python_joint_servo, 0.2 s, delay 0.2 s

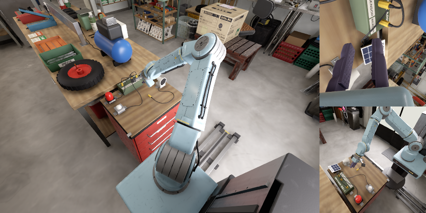R joints 69 57 54 110 56 -16 -15, 605 -261 899, 71 2 -70, 70 13 71, 27. Torso joints 515. Camera -5 134 1495, 45 -42 -79, -68 -73 0
arm.servo_j([1.213, 0.992, 0.949, 1.918, 0.978, -0.283, -0.262])
arm.gripper.move(0.027)
torso.move(0.515)

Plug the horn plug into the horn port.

arm.servo_j([1.352, 1.095, 1.090, 1.963, 1.145, -0.384, 0.069])
arm.gripper.move(0.030)
